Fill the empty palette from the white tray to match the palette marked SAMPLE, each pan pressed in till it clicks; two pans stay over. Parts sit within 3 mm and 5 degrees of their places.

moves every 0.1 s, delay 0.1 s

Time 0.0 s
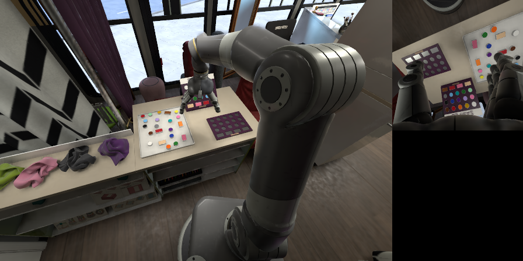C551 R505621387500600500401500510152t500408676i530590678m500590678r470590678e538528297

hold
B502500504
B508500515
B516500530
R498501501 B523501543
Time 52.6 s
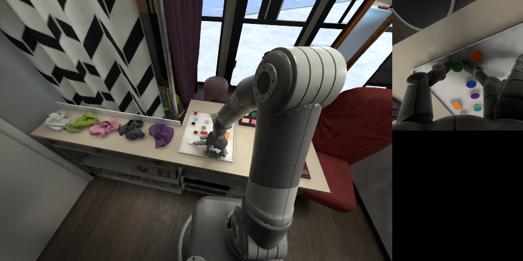C551 R528684359499600501421498561028t500473676i530625657m500524678r470621661e541532305

R500491500i500494505r500499501
R502484500500501500500i500494505
R514480498i500494505r500502498
R528482496500502500500
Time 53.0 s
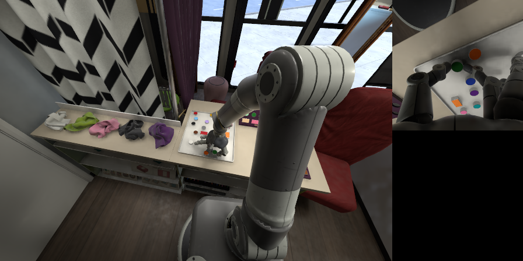C551 R529680359499600501421498561026t500473676i530618663m500523678r470618663e541531302

R541489495
R547495494500502500500i500498501m500496499r500496503
R550499494
R551500494500502500500
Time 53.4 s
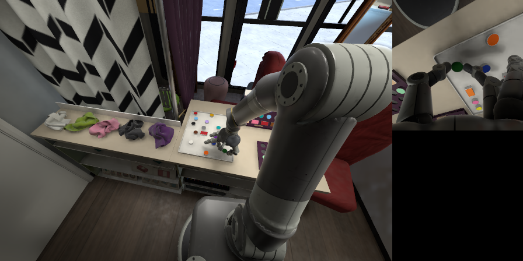C551 R548675356498600502423498564026t500473676i530613666m500523678r470617663e549528294

R551500494r500497502
R550500494499502499500
R550500494
R550500494500502499500
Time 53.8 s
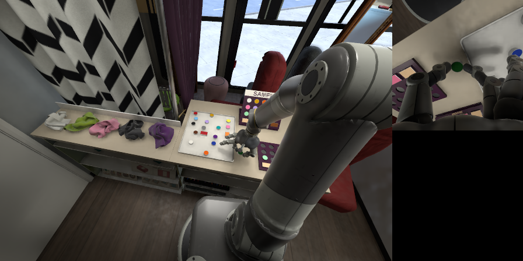C551 R567675354498600501424498565026t500473676i530613666m500523678r470613666e554528294

R550500494
R550500493500502500500
R550500494
R549500494500502499500
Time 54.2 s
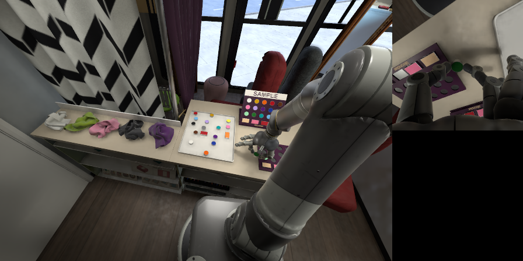C551 R592675351498600501426498568026t500473676i530613666m500523678r470613666e565530295

R545501495500502499500e515506506
R538502495
R528504496500502499500
R521505497
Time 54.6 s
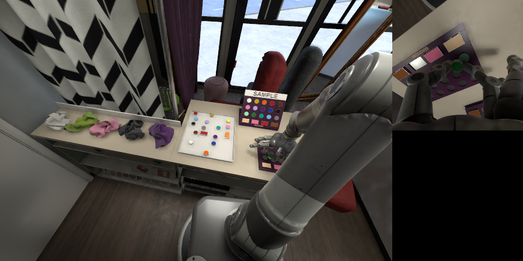C551 R611676349498600501428498569026t500473676i530613666m500523678r470613666e572533297

R510506499
R503506500500501500500
R500504500
R500502500
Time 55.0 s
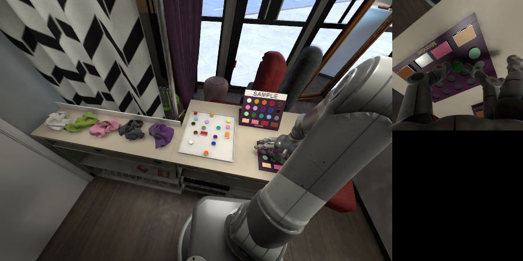C551 R615678348498600501429498571026t500473676i530613666m500523678r470613666e574535298

R499501500
hold
hold
hold
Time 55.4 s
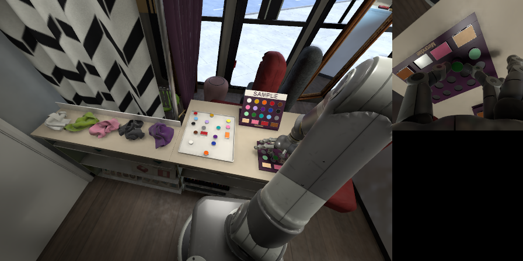C551 R615679348498600501429498571026t500473676i530613666m500523678r470613666e574535298

R500505500
R499509500
R499509500
R499507500
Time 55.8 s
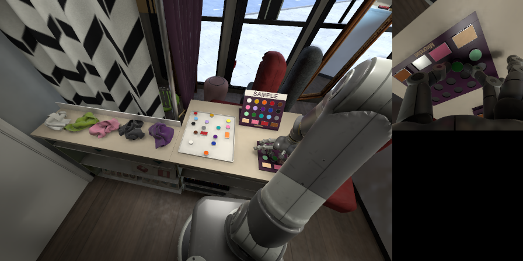C551 R615681348498600501429498571026t500473676i530613666m500523678r470613666e575535299

R500504500
hold
hold
Rt500501500m500498500
Rt500499500m500499500
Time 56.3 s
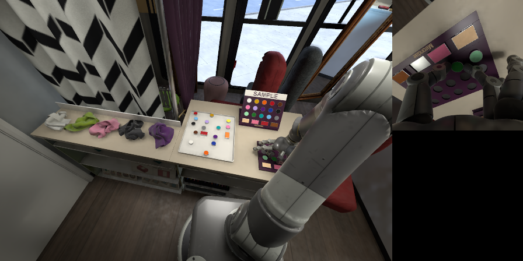C551 R615683348499600501429498571026t500474676i530613666m500523678r470613666e576536301

Rt500498500m500501500
Rt500497500m500503500
Rt500496500m500504500
Rt500494500i500503498m500506499r500503498
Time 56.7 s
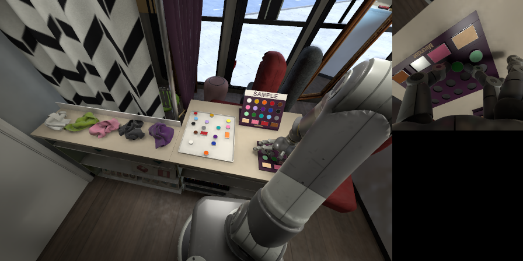C551 R615683348499600501429498571030t500472675i530613666m500525679r470613666e576536301

Rt500494500i500507495r500507494
Rt500494501i500509493m500503500r500509493
Ri500508494r500508494
Ri500506495r500506496
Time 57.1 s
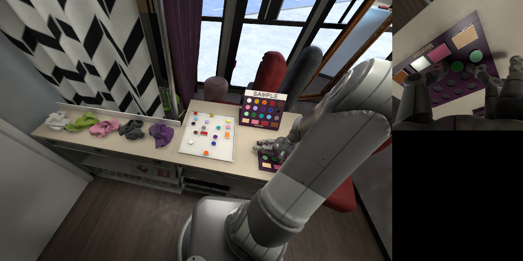C551 R615683348499600501429498571039t500467675i530618662m500530678r470618662e576536301

R500497500t500497500
R500489500r500501499
R494487506501500501500t500501500i500503497
R483493517502500502500t500503500r500502498
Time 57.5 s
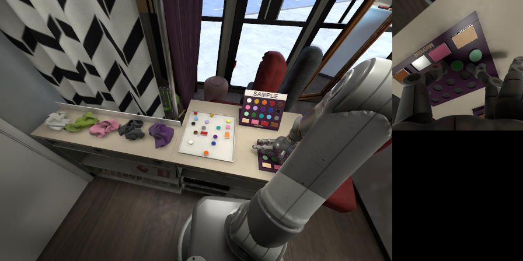C551 R615680348499600501429498570043t500464676i530622660m500530678r470623659e574535299

R481502520503500503500
R490507511
R499508502r500503497
R500508499t500501500
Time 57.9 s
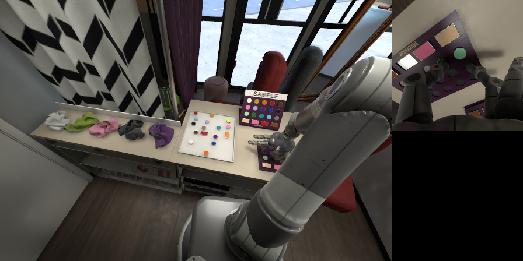C551 R609680355496600504429494571040t500467676i530622659m500530678r470622659e574536301

R500509500
Rt500499501
hold
Rt500498502
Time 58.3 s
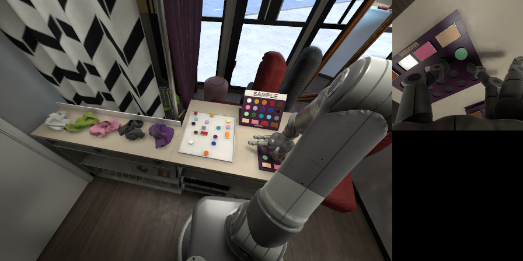C551 R609681355497600504429495571038t500469675i530622659m500530678r470622659e574536301

R499507501
R499502501t500497502
R499494501t500497502
R492488506501499501500
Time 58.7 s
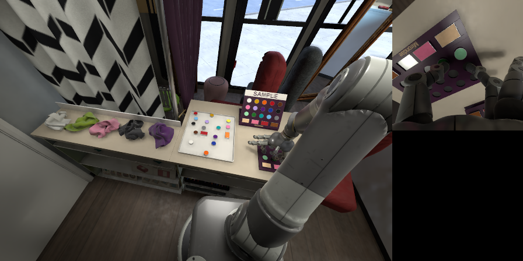C551 R608679355496600504429495570040t500467676i530622659m500530678r470622659e573535300

R480486515t500501500
R469490524500500500500
R464495529
R462498531499500499500
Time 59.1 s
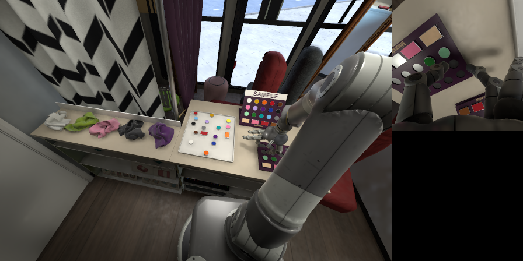C551 R599675362496600504429494570040t500467676i530622659m500530678r470622659e569534300

R460500532
R459501532
R461500532500499500500
R461500531
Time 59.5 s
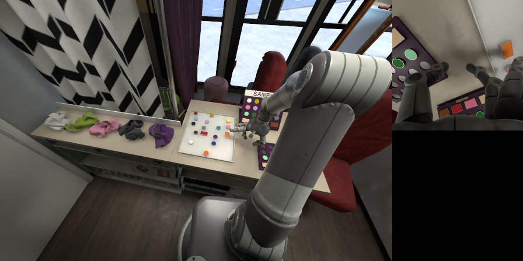C551 R581675377497600503429496570040t500467676i530622659m500530678r470622659e562536307

R460500532
R460500532500500500500
R460500532
R460500531500499499500
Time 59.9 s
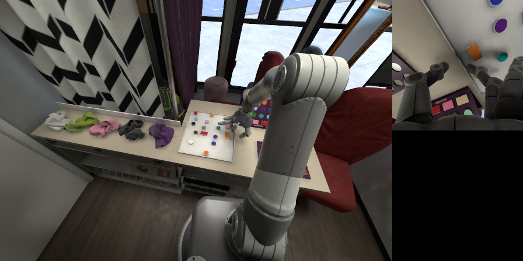C551 R563675391497600502429497570040t500467676i530622659m500530678r470622659e555539315

R460500531
R462500530
R467502527500500500500
R475504521
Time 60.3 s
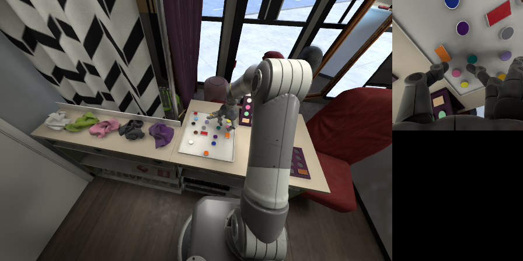C551 R545675406499600501428498570040t500467676i530622659m500530678r470622659e546547326

R483508513
R491508507
R497506503
R499503500500499500500
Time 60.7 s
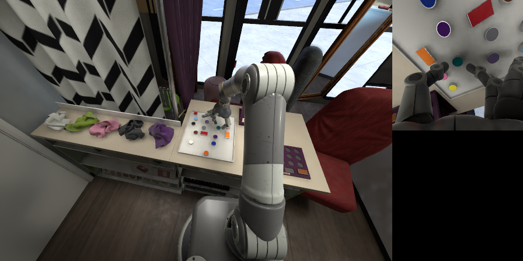C551 R540678410499600501428498570040t500467676i530622659m500530678r470622659e544550329

R500501499
hold
hold
R500507499
R499513499
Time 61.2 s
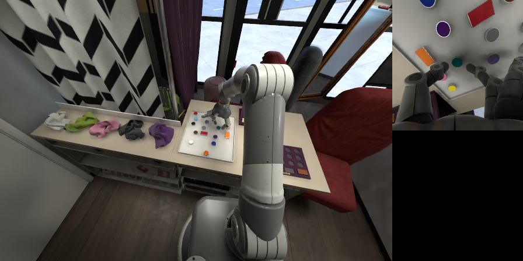C551 R540679409499600501428498569040t500467676i530622659m500530678r470622659e543551329

R500513499
R500509500
R500505500
hold
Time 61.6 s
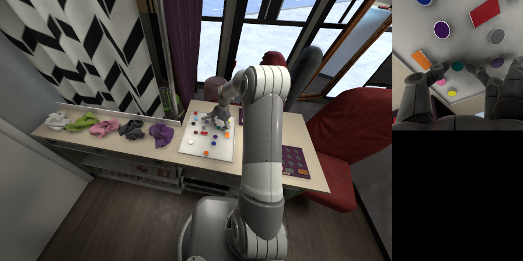C551 R539684409499600501428499569040t500467676i530622659m500530678r470622659e543553331

hold
hold
Rt500510500i500502498m500491500r500503498
Rt500503499m500497499r500502498
Rt500504499i500499500m500495499r500499501
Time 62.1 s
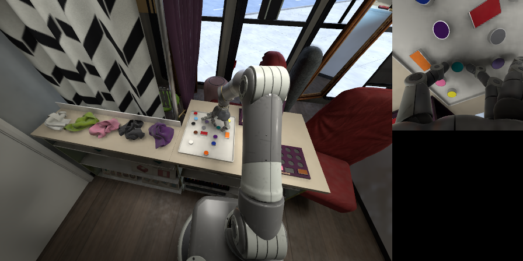C551 R539684409499600501428498569037t500469676i530622659m500529678r470623659e543553332

Rt500506500i500503497m500495500r500501499
Rt500505500m500496500
Rt500501500m500501500
Rt500501499i500503497m500497499r500500499
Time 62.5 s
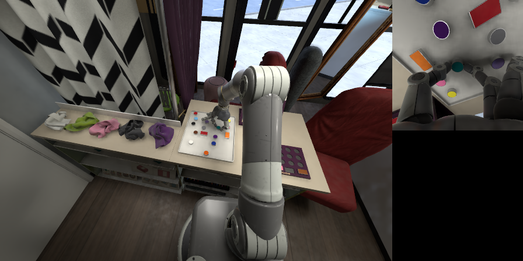C551 R539684409499600501428498569027t500474676i530620661m500524678r470623659e543553332

Ri500500499r500499501
R500495500t500503499i500499501m500494499r500499501
R500486500m500495499r500499500
R507480494i500501499
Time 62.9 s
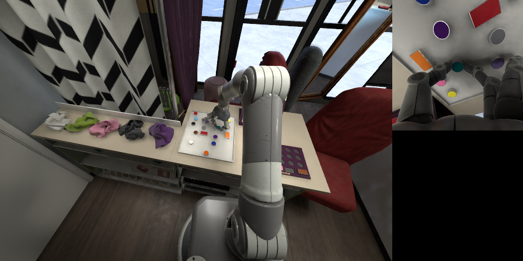C551 R539683409499600501428498569026t500474676i530617664m500524678r470620662e543552330

R520480485r500499501e505483483
R533485477500501500500r500495503
R541492472i500498501
R544498469i500497502r500497502
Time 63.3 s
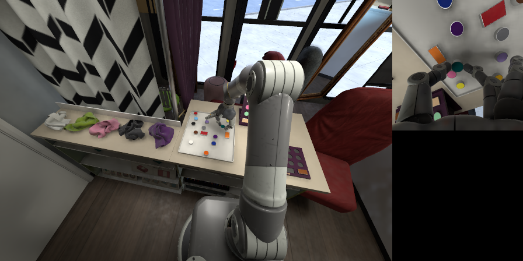C551 R550675402499600502428498570026t500474676i530618663m500524678r470615664e548544322

R545500467i500496503r500499501
R544500467
R545500468
R545500468
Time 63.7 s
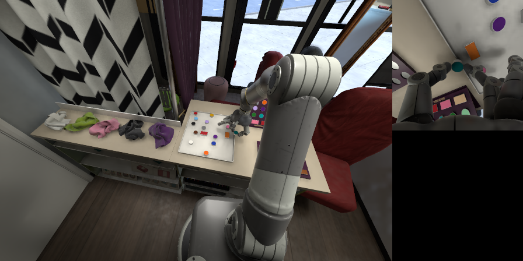C551 R567675389499600502428498570026t500474676i530614665m500524678r470614666e555540316

R545500467
R544499467
R544500468
R544500469
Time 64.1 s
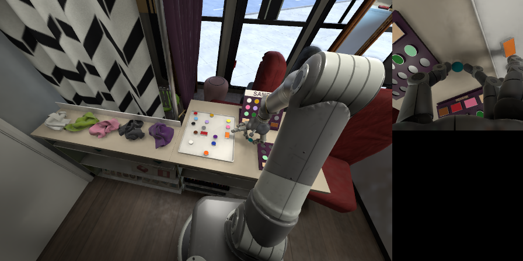C551 R589675373499600502428498569026t500474676i530613666m500524678r470613666e564536306

R544500468499501500500
R545500467
R545500467
R542500470
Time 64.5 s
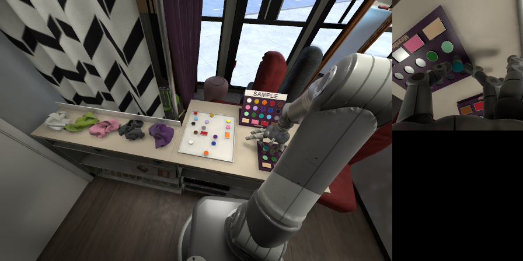C551 R607675361498600501429498570026t500474676i530613666m500524678r470613666e570535302

R537501473
R530503478
R522505484
R514506490
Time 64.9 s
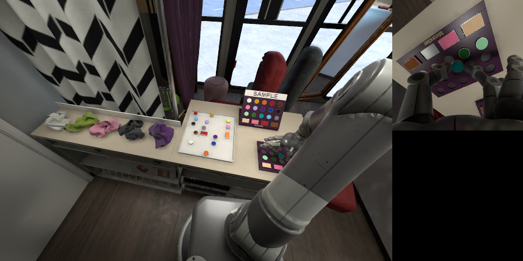C551 R624676348498600501429498570026t500474676i530613666m500524678r470613666e578536297

R506507496
R501505500
R499503501
hold
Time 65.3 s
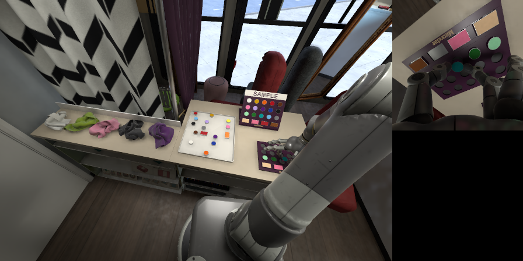C551 R627678346498600501429498570026t500474676i530613666m500524678r470613666e580537298

hold
R500500500
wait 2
R500505499
R500510499
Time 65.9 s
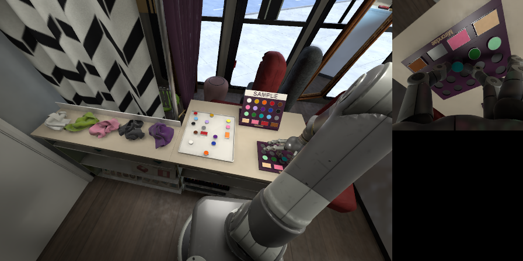C551 R627679346499600501429498570026t500474676i530613666m500524678r470613666e580537299

R500510500
R500507500
hold
hold
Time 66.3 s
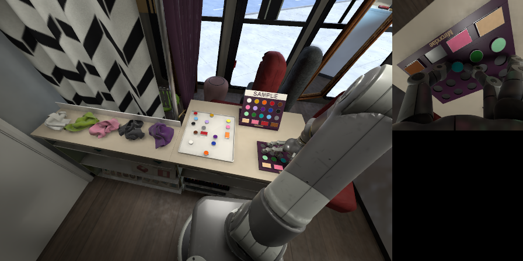C551 R627683346499600501429499570026t500474676i530613666m500524678r470613666e582539300

hold
Rt500502500m500497499
Rt500501500m500499500
Rt500499500m500501500
Rt500498500m500502500
Rt500496500m500503500
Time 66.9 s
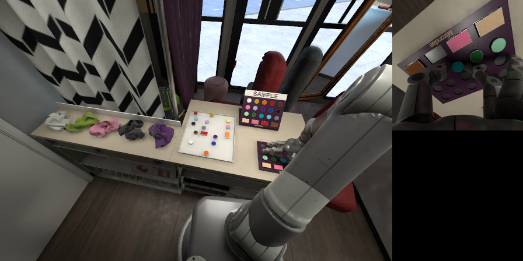C551 R627683346499600501429499570028t500474676i530613666m500525678r470613666e582539300

R500501500t500495500m500504500
Rt500494500i500505496m500504500r500506496
Rt500493500i500508494r500509494
Ri500509493r500508493
